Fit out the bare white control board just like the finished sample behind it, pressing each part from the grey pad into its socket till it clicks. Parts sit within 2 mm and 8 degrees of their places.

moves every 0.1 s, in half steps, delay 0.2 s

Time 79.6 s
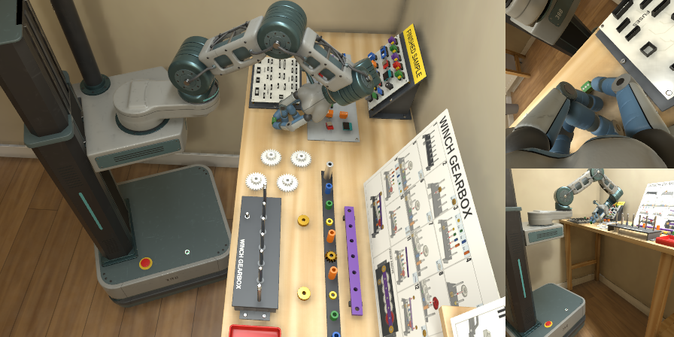C554 R518725459423564504564577495000t500514639i517500660m500480598r483500660e516646453

hold
hold
hold
Ri503500500r497500500
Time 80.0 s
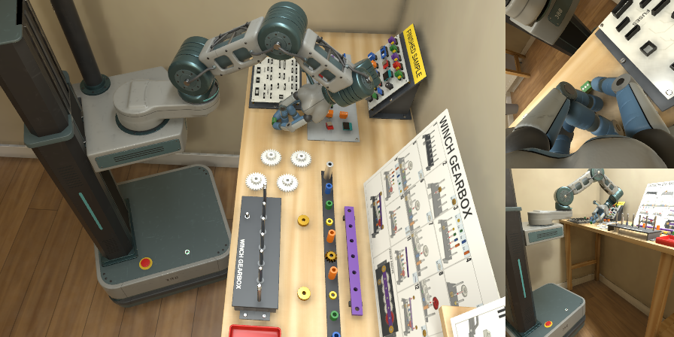C554 R518725459423564504564577495000t500514639i517500660m500480598r483500660e516646453

hold
hold
Ri502500500r498500500
Ri503500500r497500500
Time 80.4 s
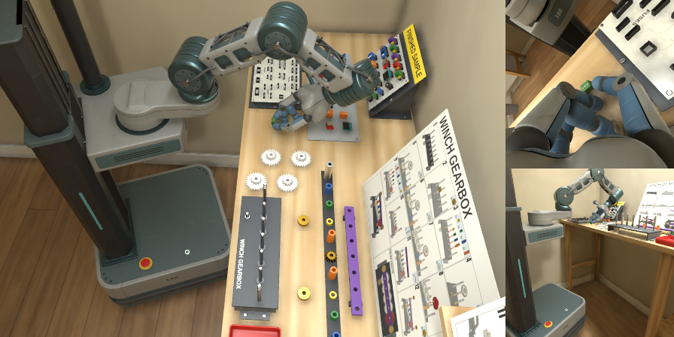C554 R518725459423564504564577495000t500514639i519500660m500480598r481500660e516646453

hold
Ri503500500r497500500
Ri503500500r497500500
hold
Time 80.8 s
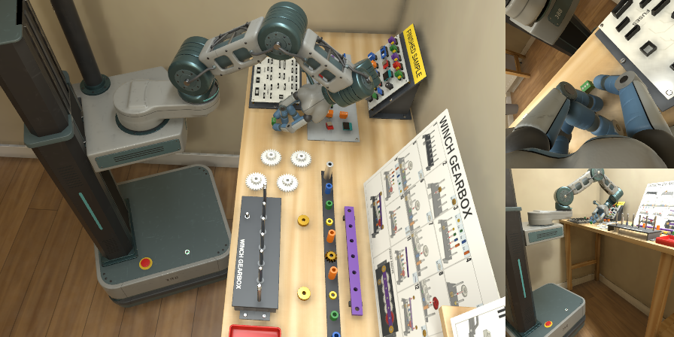C554 R518725459423564504564577495000t500514639i523500660m500480598r477500660e516646453

hold
Ri499500498m500497500r501500498e501494491
hold
Re494486490
hold
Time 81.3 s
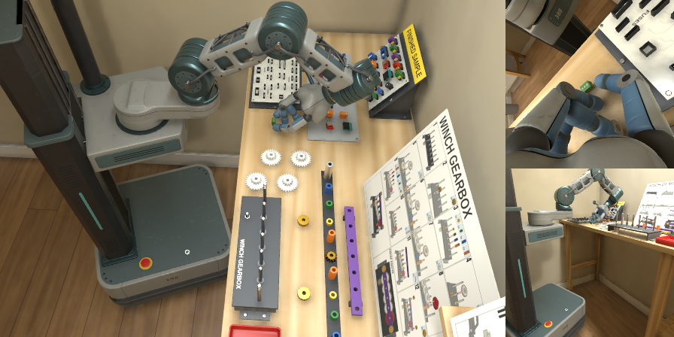C554 R518725459423564504564577495000t500514639i523500658m500480598r477500658e516646451

Re490484498
Re488482503
Re490484506
Re490486508
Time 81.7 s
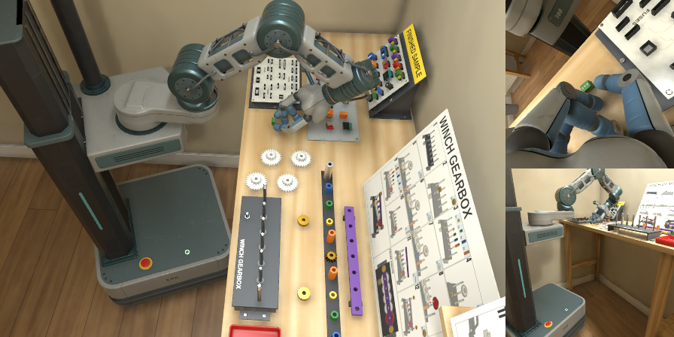C554 R518725459423564505563577495000t500514639i522500658m500480598r478500658e514642451

hold
R504494498e494492511
R506488500
R509480501
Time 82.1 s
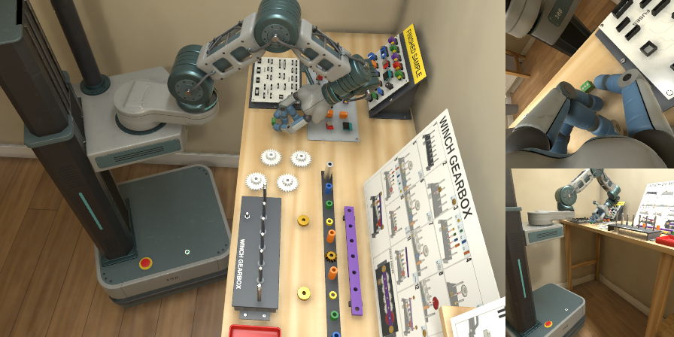C554 R518725459423564505564577495000t500514639i522500658m500480598r478500658e513640453

R513476499
R508478499498500494500
R499482503498500486500
R492484501498500475500
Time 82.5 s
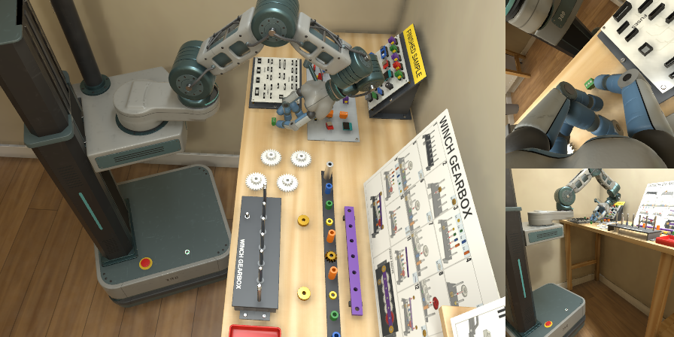C554 R520720459424565504565576494000t500514639i522500658m500480598r478500658e511638455

R489486500499500466500
R485486500499500457500e398440462
R480486500498502449500
R478484500497502445500
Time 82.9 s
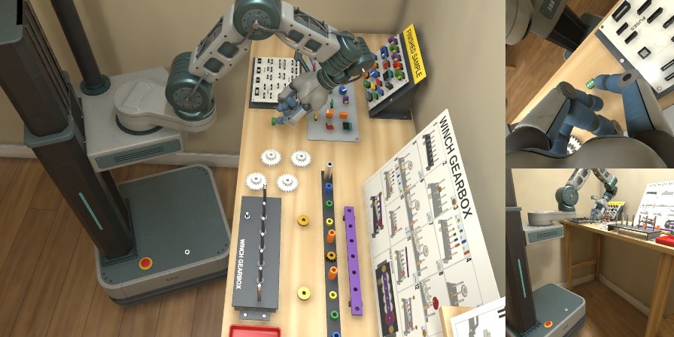C554 R518718459442582503581558494000t500514639i522500658m500480598r478500658e496628449

R480486500498500444500
R483490501497500447500
R485494500498502453500
R489498500498500464500
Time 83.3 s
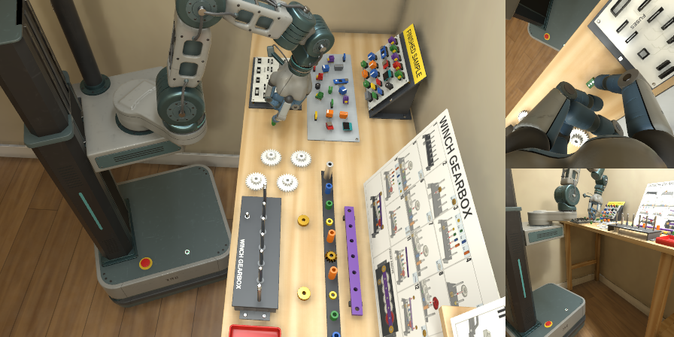C554 R515716459480598501598520492000t500514639i522500658m500480598r478500658e467618443

R492500501498500475500
R496500502499500487500
hold
R500500500500500500500
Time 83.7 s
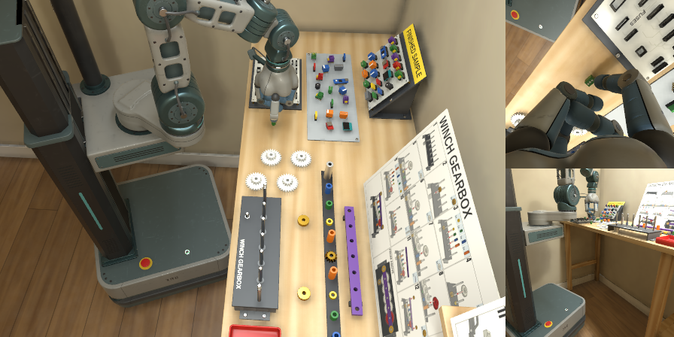C554 R514715459500600500600500492000t500514639i522500658m500480598r478500658e453617439

hold
Rt500499502i498500500m500497503r502500500
Rt500483515
Rt500483510
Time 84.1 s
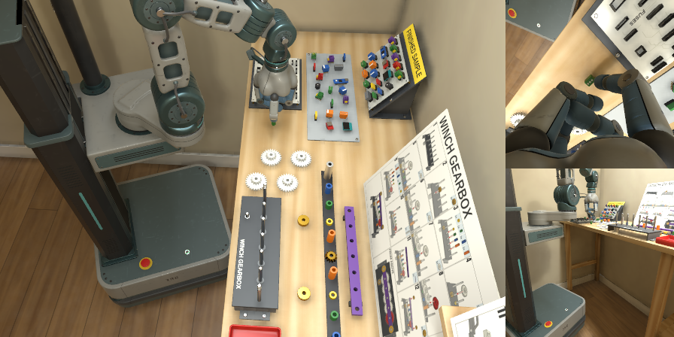C554 R514715459500600500600500492000t500513640i522500658m500479598r478500658e453617439

Rt500486505m500498504
Rt500478509m500499505
Rt500473512
Rt500472511
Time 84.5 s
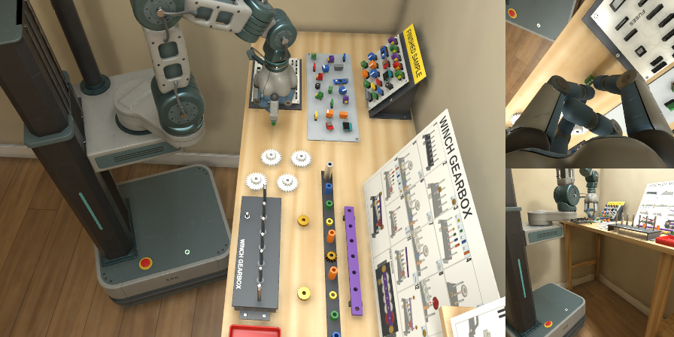C554 R514715459500600500600500492000t500492652i520500658m500477603r480500658e453617439

Rt500470507
Rt500470504
Rt500469501
Rt500469498
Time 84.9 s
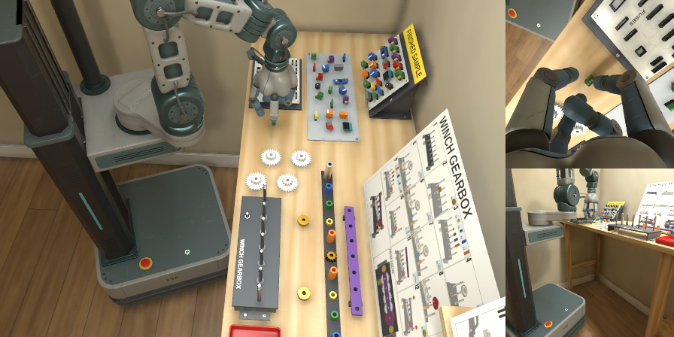C554 R514715459500600500600500492003t500454665i520500658m500477605r480500658e453617439

Rt500469495
Rt500470492
Rt500471489
Rt500472486
